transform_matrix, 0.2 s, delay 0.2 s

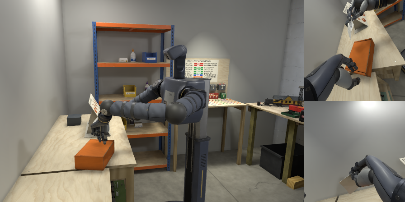R 497 -103 254, 88 41 -23, 45 -56 70, 0, tips 14 44 122, 23 49 124, 5 54 123, -10 44 56, -22 42 51. L 563 132 177, 0 0 -100, -20 98 0, 24, tips 15 -27 125, 23 -66 126, 6 -67 126, -9 -40 66, -21 -39 60. Base. Camera 776 1233 607, -39 -90 -20, -92 40 1
right matrix: -0.161 0.446 0.881 0.497 0.717 -0.560 0.415 -0.103 0.678 0.699 -0.229 0.254; gripper: 0.000; thumb: 0.014 0.044 0.122; index: 0.023 0.049 0.124; middle: 0.005 0.054 0.123; ring: -0.010 0.044 0.056; little: -0.022 0.042 0.051
left matrix: -0.979 -0.204 -0.004 0.563 -0.204 0.979 0.003 0.132 0.003 0.003 -1.000 0.177; gripper: 0.024; thumb: 0.015 -0.027 0.125; index: 0.023 -0.066 0.126; middle: 0.006 -0.067 0.126; ring: -0.009 -0.040 0.066; little: -0.021 -0.039 0.060
base: 0.000 0.000 0.000

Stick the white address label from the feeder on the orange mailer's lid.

right matrix: 0.067 0.309 0.949 0.533 0.648 -0.736 0.194 -0.070 0.759 0.602 -0.250 0.225; thumb: 0.025 0.064 0.111; index: 0.018 0.030 0.113; middle: 0.006 0.044 0.117; ring: -0.010 0.044 0.055; little: -0.022 0.042 0.052
left matrix: -0.993 0.114 0.000 0.623 0.114 0.993 0.000 0.059 0.000 0.000 -1.000 0.153; middle: 0.006 -0.066 0.126
base: 0.000 0.000 -0.001
